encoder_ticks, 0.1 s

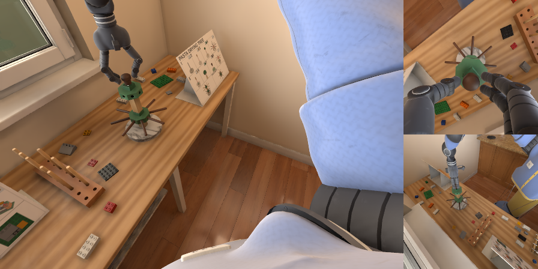R joints 122 15 -118 90 -71 29 71, 822 -14 311, 1 0 -100, -2 100 0, 41, tips 0 -33 176, 15 31 178, -15 32 178. Torso joints 587. Base. Camera 128 -35 689, 59 -26 -76, -40 -91 0
3433,2223,709,3073,1239,2383,2856,41,0,-33,176,15,31,178,-15,32,178,587,0,0,2048

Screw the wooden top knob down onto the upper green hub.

3454,2214,672,3074,1277,2409,2584,42,0,-33,176,15,32,178,-15,31,178,586,0,0,2048
